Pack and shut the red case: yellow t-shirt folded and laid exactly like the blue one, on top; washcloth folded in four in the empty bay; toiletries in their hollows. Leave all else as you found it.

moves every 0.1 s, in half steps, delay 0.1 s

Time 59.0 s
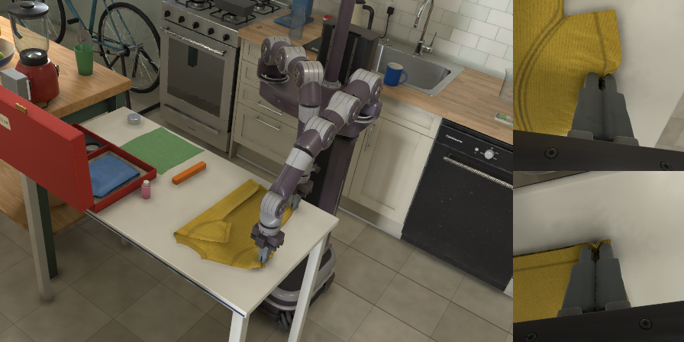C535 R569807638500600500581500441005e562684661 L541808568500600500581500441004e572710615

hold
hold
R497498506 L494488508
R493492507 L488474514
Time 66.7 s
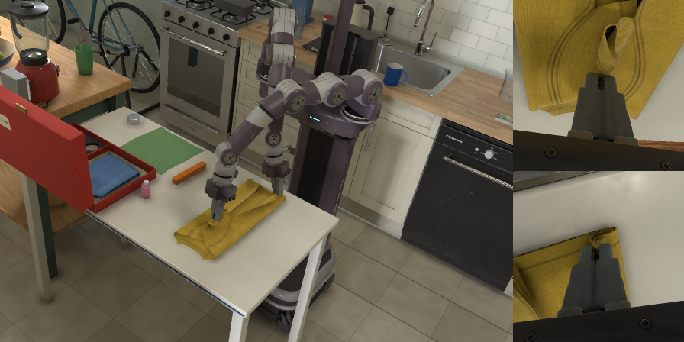C535 R554801649524596483577471443005e541680682 L499795598494597476581491441004e548694640

R493508507 L487524512
R494508508496500496500 L487524512498500504500
R494508508 L487522510498500504500
R494506506497500497500 L490518510498500504500
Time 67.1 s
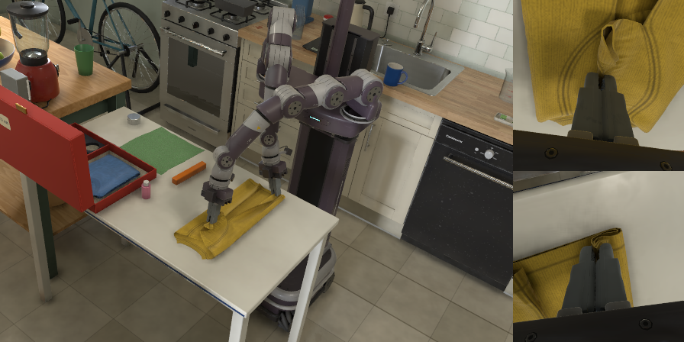C535 R553803651526594480576467444005e539683685 L496801600492597475581492441004e547699641

L494508506
R500500503 L500502503
hold
hold
hold
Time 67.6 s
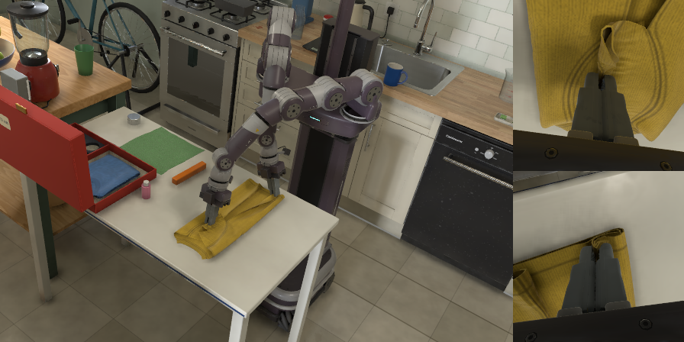C535 R552804651527594480576466444005e538684687 L495803601490596475581493441004e547702642

R491498508500500500520 L491498508501502507518
R483498514501500499524 L480498514502502514520
R481500515 L476498518504500516500
R483500517e484498501 L473498518502500514500
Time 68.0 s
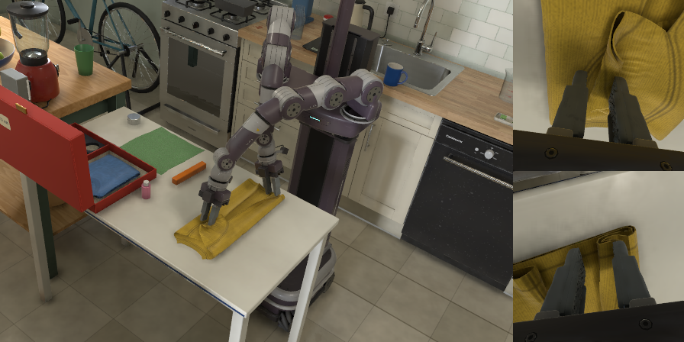C535 R550804653528594480576466444029e536684687 L492803603484596476581499441024e547701642

R484498515e487494501 L471500519502500514500
R483496514500500503500e489494503 L471502519504500513500
R483498514501498504500e490494501 L470502521503500511500
R484496512501500504505e492494497 L466498522501500513500e498508507
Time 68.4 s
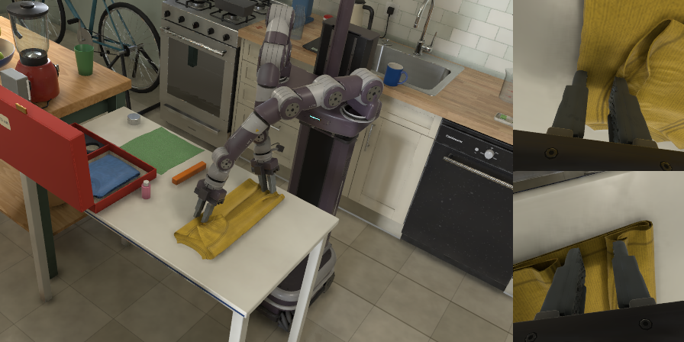C535 R546804656527594480576467444029e533683688 L486804606476595479580507441024e546702643

R486494514504500504500e493492496 L467496523501500513500
R486494514504500504503e494490500 L473494523500500508500
R484490512503500506500 L484490515500500506500
R484490515504500507503 L497490508500500503505
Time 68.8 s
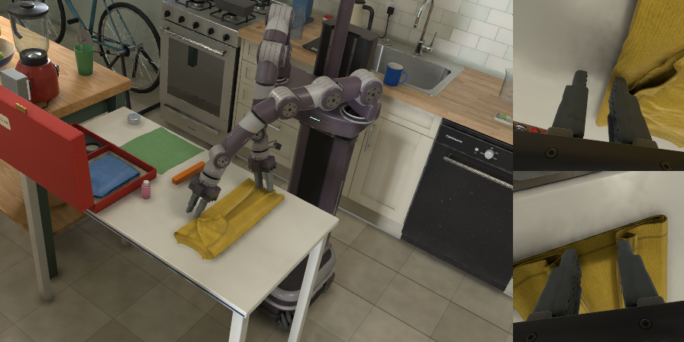C535 R542803658524595483577470444037e532681688 L479803611469593479580513441024e545704646

R484486515506500506500 L504486504500500500500
R484484515506500506504 L510482504501500499507
R483480514504500507500 L514476506500500497500
R483478517504500507504 L517472506502500496508
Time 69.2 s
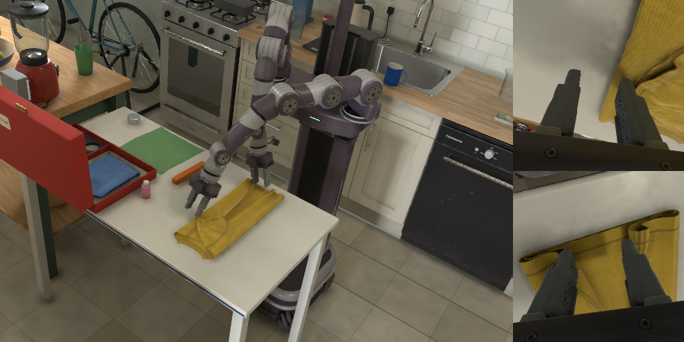C535 R538800661520597486578475443044e530678688 L480800612469593479580514441036e544700646

R483476517504500507500 L520470506500502494500
R484474515506500506504 L525468506502500493509
R484474515507500507500 L530466505502500490500
R486474514505500509504 L532466502500500489509
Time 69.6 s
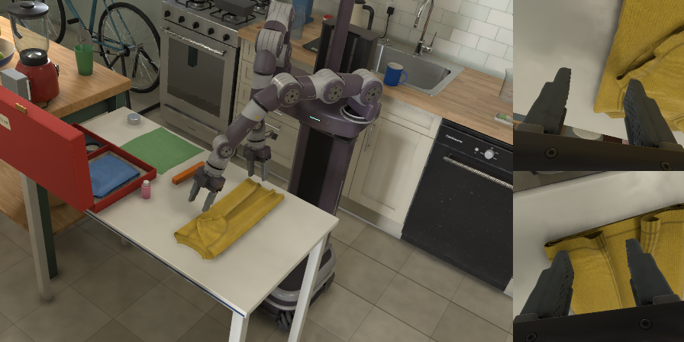C535 R534794664516598489579481442052e529672688 L484794613473594480580511441053e545692646

R486474514504500507500 L535466499500500489500
R487472515506500506504 L537464498500500489508
R488472514506500506500 L540464498502500487500
R488476511504500504500 L538468497502500487500
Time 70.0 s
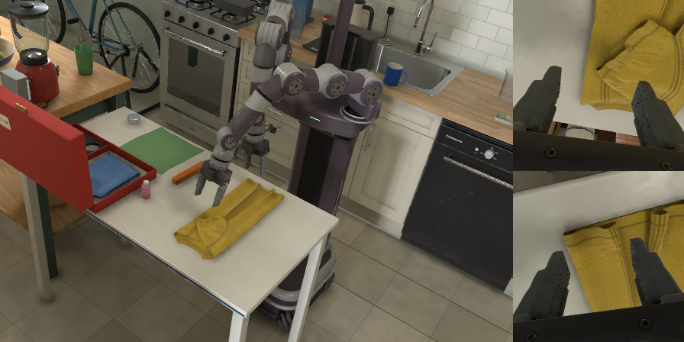C535 R531789667511599492580487442060e528665687 L491787612480596480581504441070e546683646

R493484507503500503500 L526480498502500490500
L511492500
hold
hold
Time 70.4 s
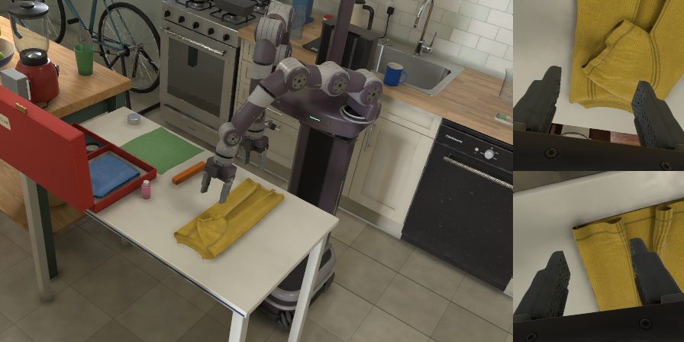C535 R529786668509599494580489441060e528661685 L495783612485597481581501441070e548678646

B501500500
L501498501 B508497500
B521492500
B536487500
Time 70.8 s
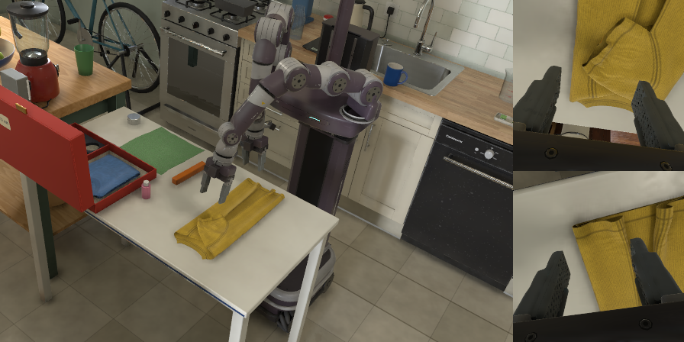C535 R528786667509599494580489441060e527661685 L494783611485597481581501441070e547678645

B546484500
B550483500
B548484500
B540486500
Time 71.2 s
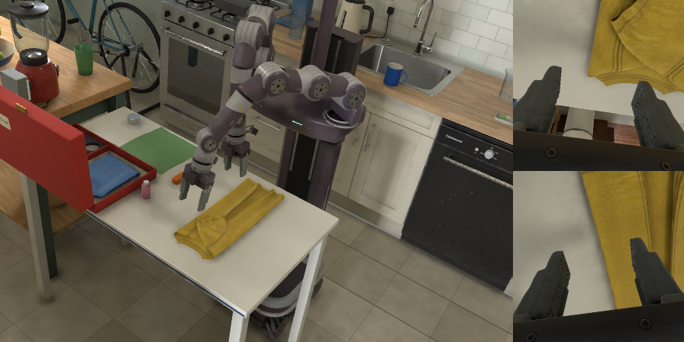C535 R510787655509599494580489441060e511661674 L476784599486597481581500441070e531678634

B527490501
hold
L508492506499500501500
hold
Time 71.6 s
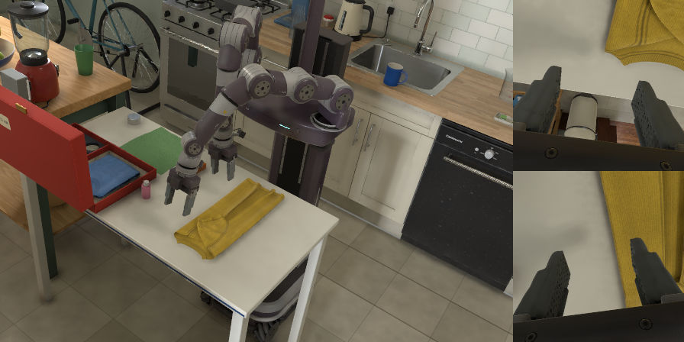C535 R501786649509599494580489441060e501661667 L468784593486597481581500441070e521677627

L503498500
hold
hold
hold
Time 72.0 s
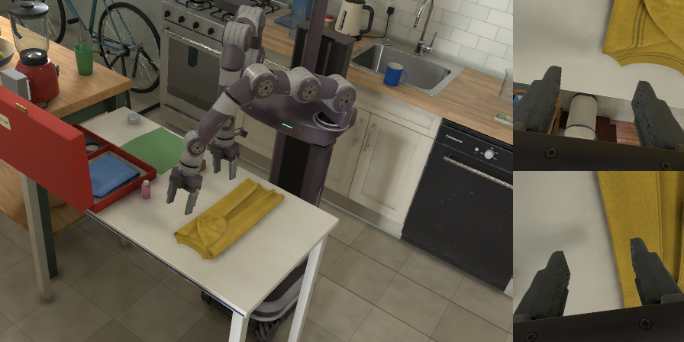C535 R503786650509599494580489441060e501661667 L468784593486597481581500441070e521678628

hold
hold
hold
hold
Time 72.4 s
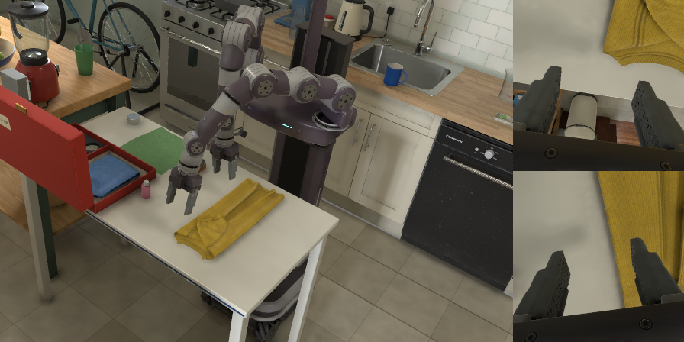C535 R503786650509599494580489441060e501661667 L469783594485597481581500441070e521678628

R486498497500492503503 L519496491500510497500
R472494494501484504504 L539494480502520493500
R465494489503480506500 L547492474502524493500
R464494488503480509500 L550494474502524490500
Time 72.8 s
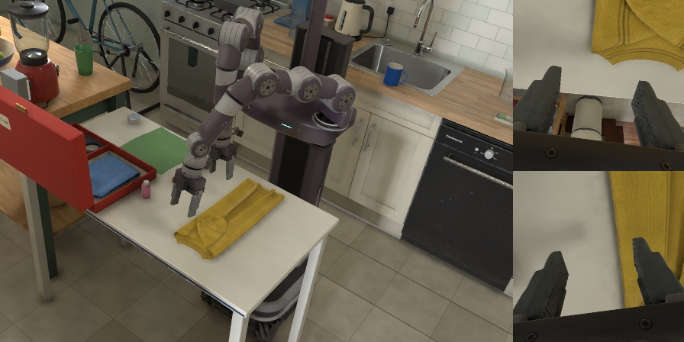C535 R498786649508600495585491448064e499660665 L473783591487598483575498434070e522676626

R464494485503478509500 L552494473502526490500
R464494482503476506504 L547494474502528490500
R468494484501478504500 L540494478502526493500
R475494482501482504500 L532496481502522493500
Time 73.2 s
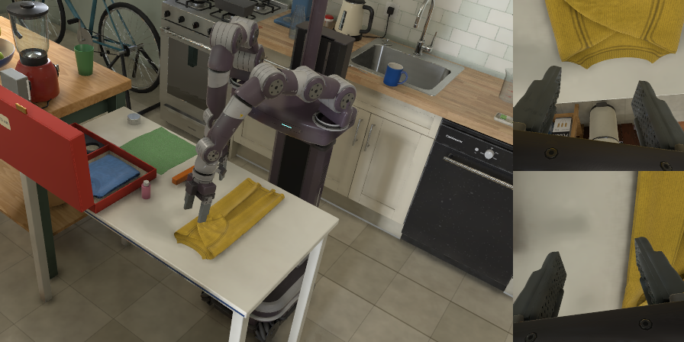C535 R490785645504600499593496462068e493659658 L483782585490599486560495420070e527673620

R479494484501484504500 L530496485500518494500
R478498483500480503500 L532496484502522493500
R471496472501474504500 L536496482502528493500
R468496467501470504500 L536498480503534492500
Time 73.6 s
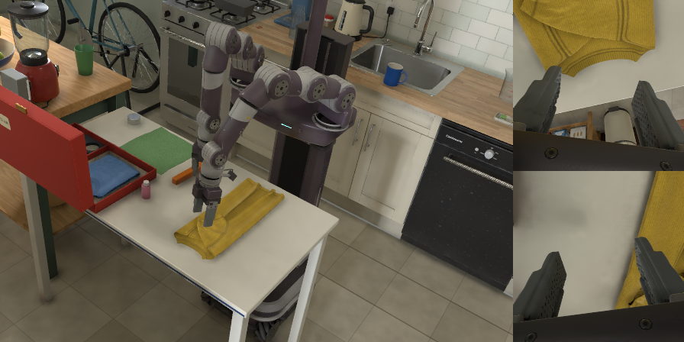C535 R485784641502600499597498476068e489658654 L489781581492599489546494411070e530672617

R466498461500466506500 L536498480503536492500
R470498454500466503500 L530498479503536492500
R476498451500464500500 L529500481503538492500
R479498449500464500500 L526502481504538493500
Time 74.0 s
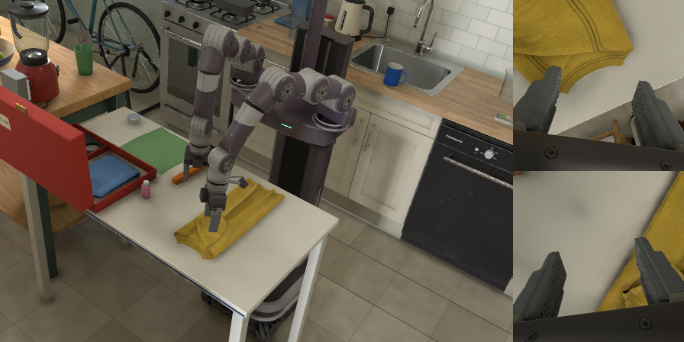C535 R479784632500600501600500500068e487660653 L496781576495600494520495402070e534672612

R482498443499464501500 L523502481503538494500
R486498442499462501500 L522502482503538494500
R487498440499462499500 L520502483503538494500
R490498440499464499500 L516504488504536496500
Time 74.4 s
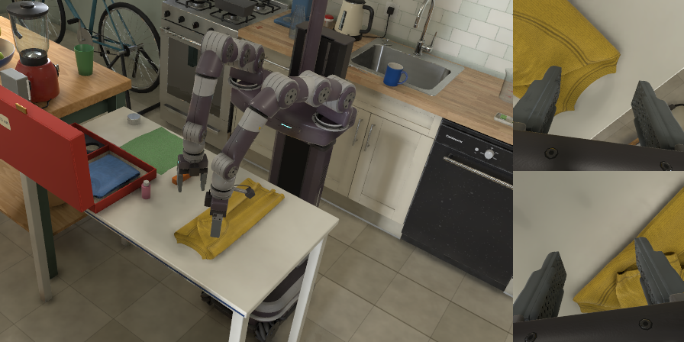C535 R475784620500600501596500528068e487664651 L501782572498600498492498400070e536674609

R490498443499464501500 L510504490503534497500
R493498446499464501500 L506504492501532499500
R496500449497466500500 L503506494499530499500
R495502452499468499500 L501508499499528499500
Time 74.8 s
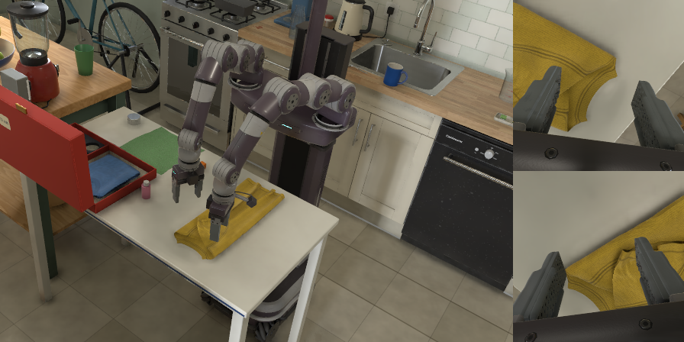C535 R472784608500600501585500552068e487670648 L503784570500600500467500406070e537677607

R497506453500470500500 L500512500500526500500
R501510455499470501500 L499514501500522500500
R504514458497472500500 L499518501500520500500
R505516462497474500500 L499518501500520500500
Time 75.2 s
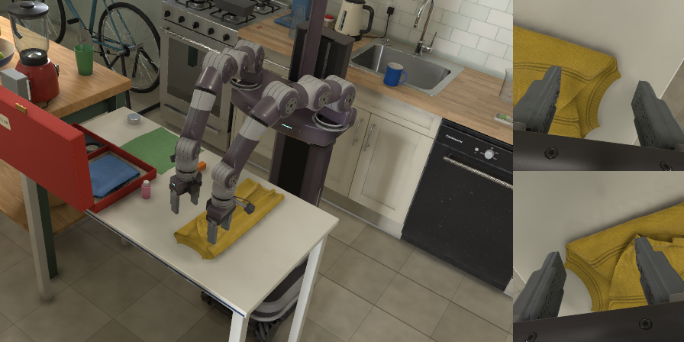C535 R472786597500600501571500570068e488679645 L503787569500600500450500413070e537679606

R505516465499474501500 L499516501500518500500
R503510475499482501500 L500512503499512501500
R503504489
L500498503
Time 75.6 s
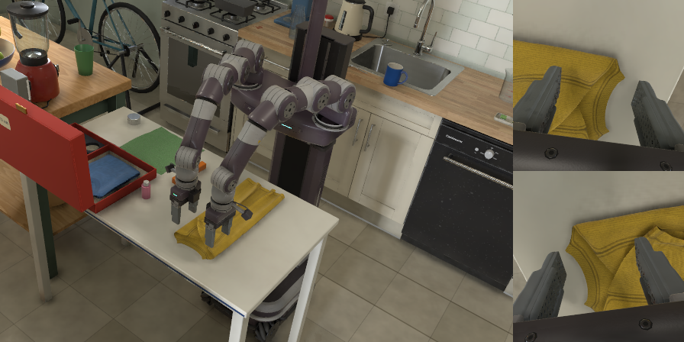C535 R473789591500600500559500581068e490688643 L502790569500600500441500419070e536683605

R500498503
R500498503500500500500
R500498503
R499502501500500500490 L500502503500500500489
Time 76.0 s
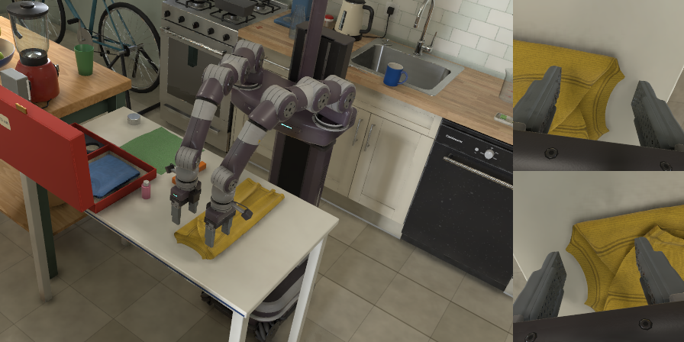C535 R473789591500600500559500581068e490688643 L502790569499600500441500419070e536683606

R497516500 L500516503
R497534500499500499483 L497534503499500499485
R497546497 L497546503
R496548496500500500488 L497548503500500500488
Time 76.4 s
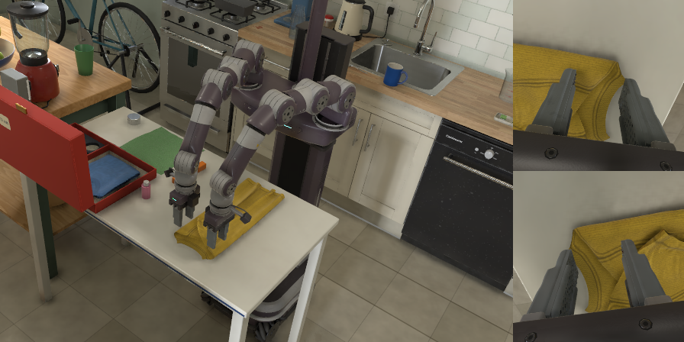C535 R472794590500600500559500581044e489692642 L502795569500600500441500419044e535686605

R496546496 L497544503
R497538500 L498538504500500500500
R499520501 L500520503
L500504503
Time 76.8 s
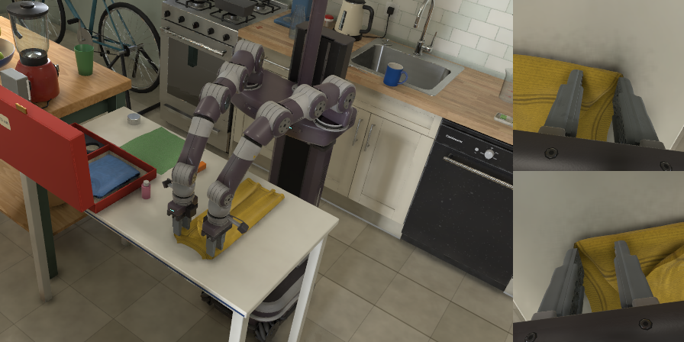C535 R471803589500600501559499581032e489704642 L501805570501600500441501419032e534696605

R501498501
hold
L501498501
hold
R501500504 L501502501
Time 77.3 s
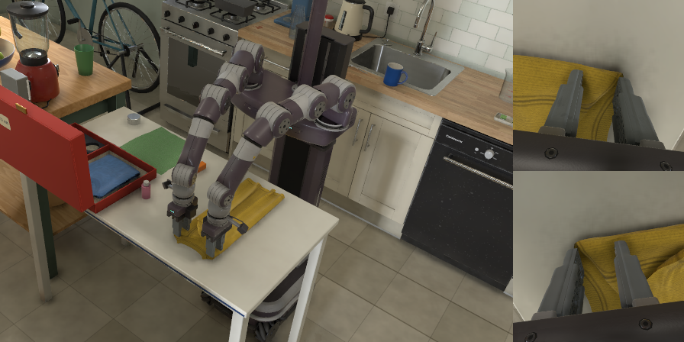C535 R471804589500600500559500581032e489706643 L501805570500600500441500419032e534697605

R501504504 L501504501
R500506503 L501504501
R500506503 L501504501
R501504504 L501504504
